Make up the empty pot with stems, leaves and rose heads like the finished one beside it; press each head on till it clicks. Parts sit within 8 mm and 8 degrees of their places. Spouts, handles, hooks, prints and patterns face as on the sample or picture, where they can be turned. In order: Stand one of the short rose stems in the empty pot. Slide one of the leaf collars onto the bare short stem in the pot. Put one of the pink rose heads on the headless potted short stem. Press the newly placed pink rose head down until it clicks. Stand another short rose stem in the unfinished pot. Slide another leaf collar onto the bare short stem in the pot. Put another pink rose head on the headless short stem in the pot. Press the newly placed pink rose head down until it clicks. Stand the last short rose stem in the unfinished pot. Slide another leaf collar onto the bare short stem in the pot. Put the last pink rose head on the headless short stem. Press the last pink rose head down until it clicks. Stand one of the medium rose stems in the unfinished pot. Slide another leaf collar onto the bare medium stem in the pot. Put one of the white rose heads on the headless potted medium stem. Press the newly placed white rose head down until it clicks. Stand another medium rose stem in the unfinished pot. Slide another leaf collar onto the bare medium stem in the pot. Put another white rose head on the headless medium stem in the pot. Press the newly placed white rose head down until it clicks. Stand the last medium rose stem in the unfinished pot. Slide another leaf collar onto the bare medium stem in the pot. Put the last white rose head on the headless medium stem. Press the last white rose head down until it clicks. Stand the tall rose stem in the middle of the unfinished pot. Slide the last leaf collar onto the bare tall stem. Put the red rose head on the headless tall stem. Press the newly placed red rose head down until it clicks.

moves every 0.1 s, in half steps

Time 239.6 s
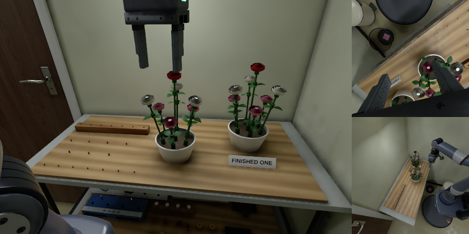C529 R490527348500600500413500549070e430464287

hold
hold
hold
hold
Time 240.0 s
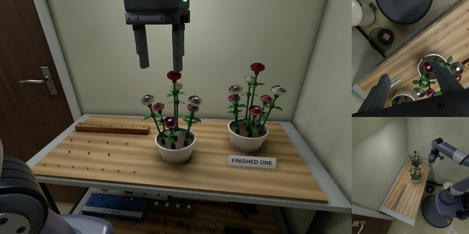C529 R490527348500600500413500549070e431464287

hold
hold
hold
hold
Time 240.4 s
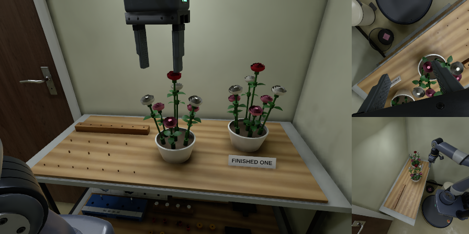C529 R490527348500600500413500549070e431464287

done
